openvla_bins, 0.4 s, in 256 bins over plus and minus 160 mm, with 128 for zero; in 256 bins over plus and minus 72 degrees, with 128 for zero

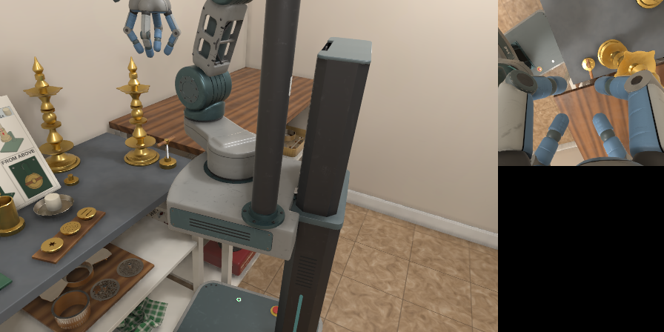R -269 -332 985, -6 87 49, 2 -49 87, 56, tips 0 -38 158, 37 0 157, 0 37 158, -38 0 157. Base. Camera 579, 6 -87 -49

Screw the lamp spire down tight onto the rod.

done
